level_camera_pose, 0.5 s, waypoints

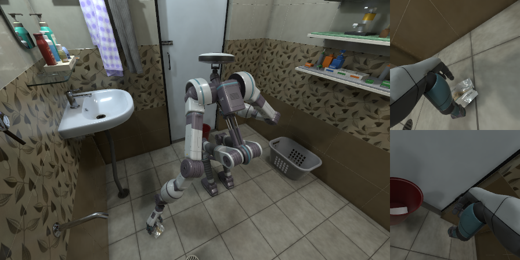R 341 991 1655, 13 98 12, -30 -8 95, 40, tips 21 28 153, 30 89 155, 6 88 154. L -302 1369 572, 14 98 -11, 62 0 79, 62, tips 21 -2 154, 21 -114 155, 9 -54 93. Base. Camera 1417, 0 59 81, 100 -1 0
R585748664513598512470492595040t500500500i500500500m500500500 L425842393514598489562500579062t500500500i500500500m500500500 B500500500

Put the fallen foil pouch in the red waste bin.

L425850393514598490560500580062
